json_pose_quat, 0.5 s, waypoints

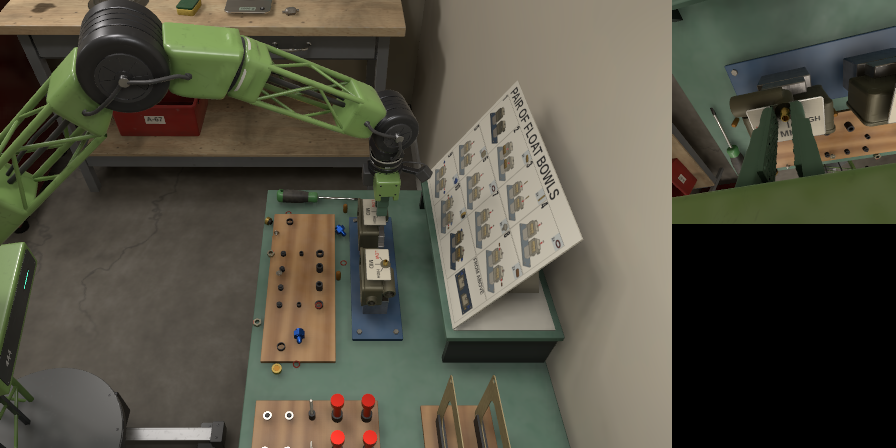R 999 42 1012, 0 -1 -100, -15 -99 1, 16. Base. Camera 740 -722 1866, 14 65 -75, 98 -20 1
{"arm": {"position": [0.999, 0.042, 1.012], "rotation": [0.004, 0.997, -0.073, -0.002], "gripper": 0.016}, "base": [0.000, 0.000, 0.000]}

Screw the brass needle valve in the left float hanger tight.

{"arm": {"position": [0.999, 0.042, 1.013], "rotation": [0.004, 0.997, -0.072, -0.002], "gripper": 0.000}}
